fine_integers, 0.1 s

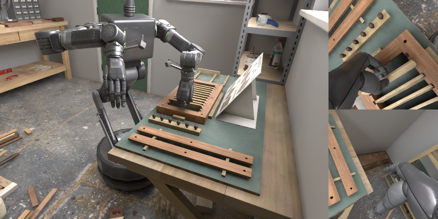R 591 -336 986, 0 0 -100, 91 -41 0, 96, tips 15 -12 123, 21 106 124, 4 106 125, -13 107 122, -28 104 102. L 537 31 851, -24 50 -83, -42 72 55, 0, tips 15 -38 123, 23 -53 125, 6 -53 126, -10 -43 56, -22 -42 51. Base. Camera 1270 -648 1333, -70 53 -47, 58 81 5
59093,-33555,98559,-26338,-17078,-22,9600,1493,-1205,12306,2112,10567,12423,394,10634,12532,-1255,10670,12162,-2816,10436,10223,53672,3071,85140,7389,-28117,-8623,32,1529,-3779,12346,2344,-5312,12493,633,-5311,12563,-996,-4316,5617,-2175,-4180,5080,0,0,0

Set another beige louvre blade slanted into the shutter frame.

59099,-33585,98535,-26349,-17080,-1,9600,1492,-1200,12307,2113,10562,12425,393,10631,12533,-1256,10666,12164,-2816,10434,10224,53490,3533,84516,7550,-27776,-8338,0,1842,-7587,10145,1859,-3290,11405,396,-3073,11120,-1019,-4261,5586,-2136,-4181,5074,2,-3,0
